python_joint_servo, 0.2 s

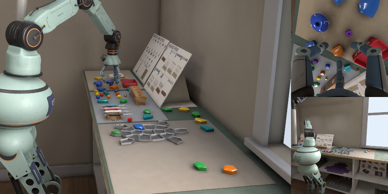R joints -49 57 73 -6 47 47, 387 471 848, -1 -1 -100, 99 10 -1, 66, tips 0 -41 146, 35 21 147, -35 20 147. Torso joints 308. Base. Camera 277 -1790 1362, 13 96 -26, 99 -13 2
arm.servo_j([-0.862, 0.989, 1.282, -0.099, 0.822, 0.825])
arm.gripper.move(0.066)
arm.move_thumb(0.000, -0.041, 0.146)
arm.move_index(0.035, 0.021, 0.147)
arm.move_middle(-0.035, 0.020, 0.147)
torso.move(0.308)
base.move(0.000, 0.000, 0.000)

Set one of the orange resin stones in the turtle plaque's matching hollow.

arm.servo_j([-0.860, 0.987, 1.289, -0.099, 0.817, 0.849])
arm.gripper.move(0.061)
arm.move_thumb(0.000, -0.037, 0.146)
arm.move_index(0.031, 0.018, 0.147)
arm.move_middle(-0.030, 0.018, 0.147)
